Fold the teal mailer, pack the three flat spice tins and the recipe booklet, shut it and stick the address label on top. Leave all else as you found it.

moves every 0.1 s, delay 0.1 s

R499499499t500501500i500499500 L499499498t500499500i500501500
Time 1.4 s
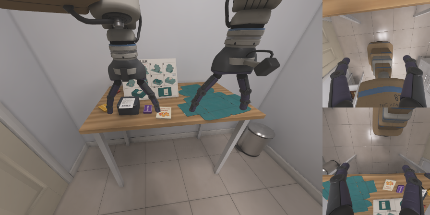C534 R541539311500600500400500494126t500426646i500574647e570475262 L479545317500600500600500506126t500575646i500426647e451484262 E497533

Rt500512500i500488500 Lt500488500i500512500
Lt500488500i500512500
R500499498t500510499i500490499 Lt500490500i500511500
Rt500507499i500490499 Lt500493500i500511500
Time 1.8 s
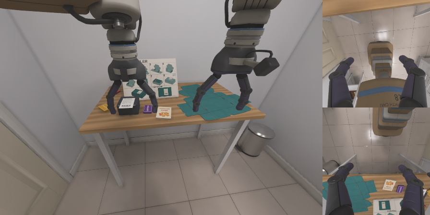C534 R541539311500600500400500494107t500438646i500561647e570475262 L479545317500600500600500506107t500562646i500439647e451483262 E497533

Rt500506500i500489500 Lt500494500i500511500
Rt500505500i500488500 Lt500495500i500511500
Rt500506500i500488500 Lt500494500i500511500
Rt500507500i500488500 Lt500493500i500511500
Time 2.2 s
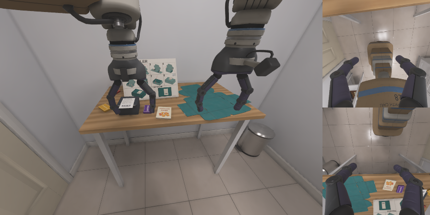C534 R541539311500600500400500494085t500446646i500547647e570475262 L479545317500600500600500506086t500554647i500452647e451483262 E497533

Rt500508500i500488500 Lt500492500i500511500
Rt500508500i500488500 Lt500492500i500511500
Rt500508500i500488500 Lt500492500i500512500
Rt500508500i500488500 Lt500492500i500512500
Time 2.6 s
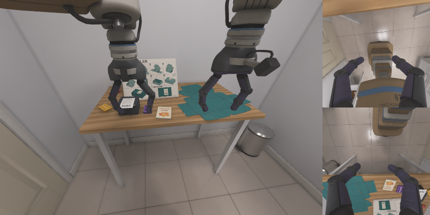C534 R541539311500600500400500494060t500456646i500533647e570475262 L479545317500600500600500506062t500544647i500465647e451483262 E497533

Rt500510500i500488500 Lt500493500i500513500
Rt500512500i500495500 Lt500489500i500508500
Rt500512500i500495500 Lt500488500i500506500
Rt500512500i500496500 Lt500487499i500504499
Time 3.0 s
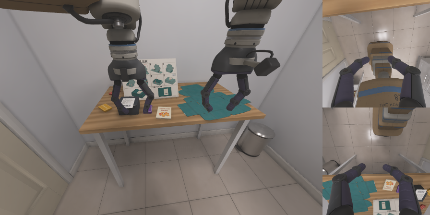C534 R541539311500600500400500494037t500470646i500523647e570475262 L479545317500600500600500506038t500532647i500477647e451483262 E497533

Rt500501500i500497500 Lt500497499
Rt500509497i500483494 Lt500491497i500516495
Rt500505500i500499500 Lt500495500i500501500
Rt500510498i500489496 Lt500497501
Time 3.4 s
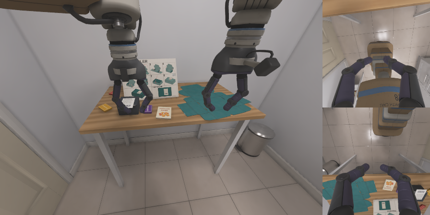C534 R541539311500600500400500494017t500479645i500513644e570475262 L479545317500600500600500506018t500521645i500487644e451483262 E497533

Rt500500501i500507502 Lt500500501i500498501
Lt500499500i500497501
Lt500499500
hold
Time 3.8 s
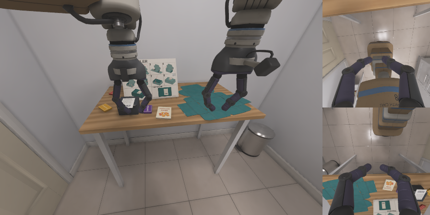C534 R541539311500600500400500494022t500480646i500518646e570475262 L479545317500600500600500506023t500521646i500481646e451483262 E497533

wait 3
R499498498 L499498498
R499498497
hold
L499499498
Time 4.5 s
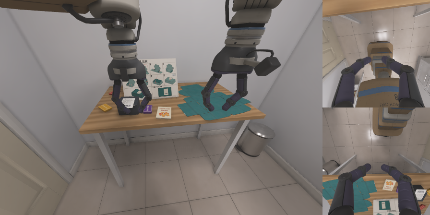C534 R541538311500600500400500494023t500479646i500519646e570475262 L479545317500600500600500506023t500521646i500481647e451483261 E497533

hold
hold
R499497499 L499497498
R499493498e498496504 L499493498e498493499
R499487498e499491506 L499487498e497486498
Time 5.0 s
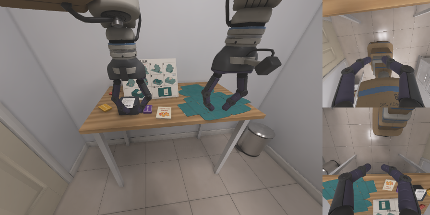C534 R541538311500600500400500494023t500479646i500519646e570475262 L479544317500600500600500506023t500521646i500481647e451483261 E497533

R499481498e499486507 L499481498e497480498
R500477498e496483505 L500477498e499479498
R499472499e491479500 L500472499e501478497
R499472499e489479498 L499472499e501479498
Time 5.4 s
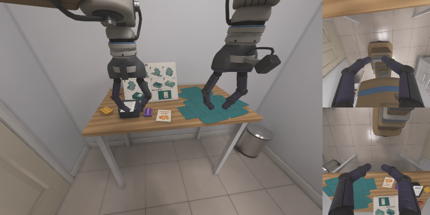C534 R541537312500600500400500494023t500479646i500519646e568476264 L479543318500600500600500506024t500521646i500481647e450482260 E497533

R499476498e494480500 L499476499e500480500
R499479498e497481501 L499478498e500480501
R500478499e497480501 L499478499e500480501
R500478499e497480501 L500478499e500480501
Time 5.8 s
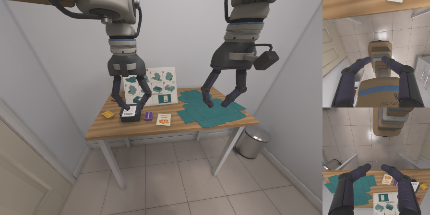C534 R541536313500600500400500494023t500479646i500519646e567476264 L479543319500600500600500506024t500521646i500481647e450482260 E497533

R500477499e497479501 L500477498e500479501
R499477498e498480501 L499477498e500479501
R499477498e498480501 L499478499e500480501
R499478499e498480502 L499478499e500480501
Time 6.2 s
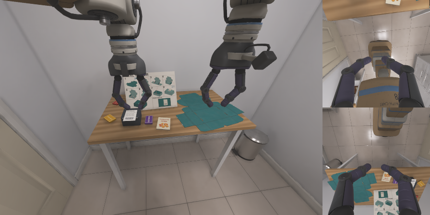C534 R541536314500600500400500495023t500479646i500519646e566476264 L479543320500600500600500506024t500521646i500481647e450481260 E497533

R500479499e499480502 L499479498e500480501
R500479499e498481502 L499479498e500481501
R500478498e498481502 L500478499e500481501
R499478498e498480501 L500477499e500480501
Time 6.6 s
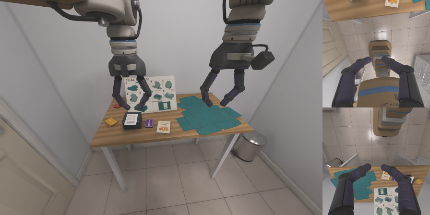C534 R541537315500600500400500494023t500479646i500519646e566477265 L479543321500600500600500506024t500521646i500481647e450481260 E497533

R499478499e497480501 L499478498e500480502
R499480499e500481503 L499480498e500480502
R499484498e506481506 L499484499e499480503
R500491498e505489505 L499491499e499488503
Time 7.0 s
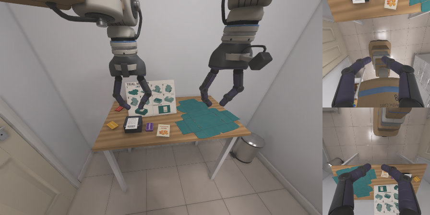C534 R540538315500600500400500494023t500479646i500519646e567477266 L479545321500600500600500506024t500521646i500481647e449481261 E497533

hold
hold
hold
hold
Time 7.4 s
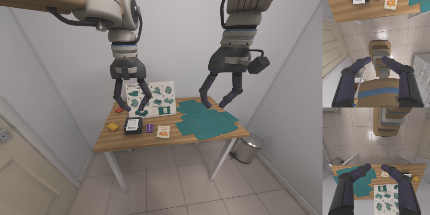C534 R541538315500600500400500494023t500479646i500519646e568477267 L478545321500600500600500506024t500521646i500481647e449481261 E497533

hold
B500499500
B503496500
B507490501
B511482502
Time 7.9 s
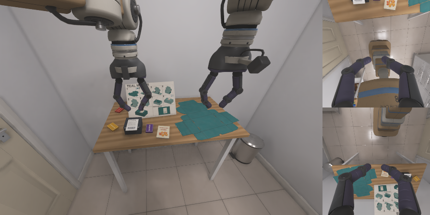C534 R541538315500600500400500494023t500479646i500519646e568477267 L479545321500600500600500506024t500521646i500481647e450481262 E497533

B514475502
B518469502
B522462502
B525457503
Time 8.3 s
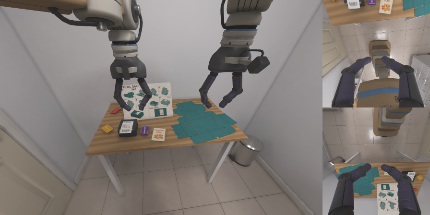C534 R541539316500600500400500495023t500479646i500519646e568477267 L479545322500600500600500506024t500521646i500481647e450482261 E497533

B529452504
B531449504
B534444504
B535442504
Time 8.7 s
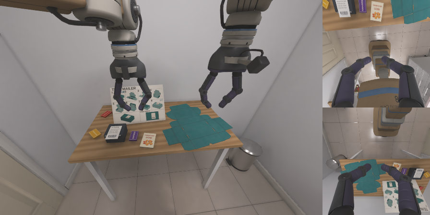C534 R541539315500600500400500494023t500479646i500519646e568477267 L478545322500600500600500506024t500521646i500481647e449481261 E497533

B536439504
B536439504
B537439505
B537439505
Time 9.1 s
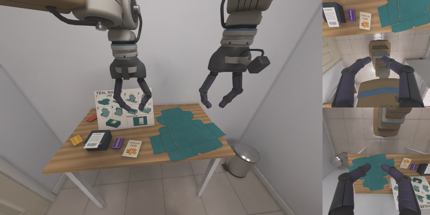C534 R541538315500600500400500494023t500479646i500519646e567477267 L478545321500600500600500506024t500521646i500481647e449481261 E497533

B536439504
B535441504
B535442504
B533445504
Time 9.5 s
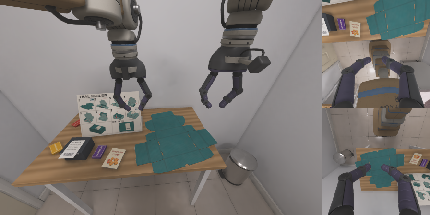C534 R541538315500600500400500494023t500479646i500519646e568477266 L478545321500600500600500506024t500521646i500481647e449481261 E497533

L499499499 B530450504
B527455504
B524460503
B520466502
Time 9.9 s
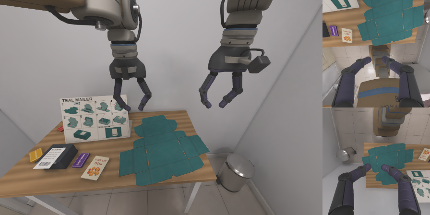C534 R540538315500600500400500494023t500479646i500519646e567477266 L478545321500600500600500506024t500521646i500481647e448481260 E497533

B516472502
B512479502
B508486501
B505492500
